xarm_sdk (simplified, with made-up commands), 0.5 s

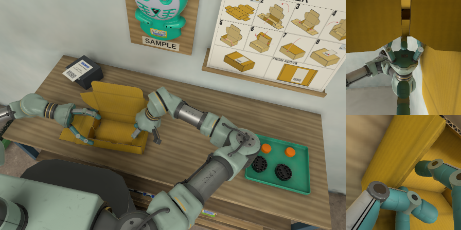R 443 -93 52, -3 36 -93, -6 93 36, 37, tips 0 28 103, 19 13 146, -25 13 147. L 429 78 83, 7 -96 -28, 85 20 -48, 125, tips 0 87 144, 64 -45 147, -40 -23 147. Base. Camera 13 -274 884, 54 7 -84, 19 -98 4
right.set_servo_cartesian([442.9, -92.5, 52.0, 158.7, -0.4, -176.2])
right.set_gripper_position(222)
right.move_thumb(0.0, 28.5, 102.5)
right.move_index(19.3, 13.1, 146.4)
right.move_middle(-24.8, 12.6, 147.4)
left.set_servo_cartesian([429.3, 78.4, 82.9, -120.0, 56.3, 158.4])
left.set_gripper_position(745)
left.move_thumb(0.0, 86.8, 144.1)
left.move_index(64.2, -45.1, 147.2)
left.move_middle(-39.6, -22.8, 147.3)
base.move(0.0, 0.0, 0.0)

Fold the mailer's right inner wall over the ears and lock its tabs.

right.set_servo_cartesian([444.4, -106.1, 34.9, 179.2, -0.3, -176.2])
right.set_gripper_position(181)
right.move_thumb(0.0, 25.4, 106.4)
right.move_index(21.2, 5.0, 145.9)
right.move_middle(-19.1, 11.0, 146.9)
left.set_servo_cartesian([429.2, 78.1, 80.5, -119.5, 56.0, 158.6])
left.set_gripper_position(645)
left.move_thumb(0.0, 75.4, 148.4)
left.move_index(56.6, -29.5, 151.5)
left.move_middle(-44.7, -25.7, 147.4)
base.move(0.2, 0.0, 0.0)
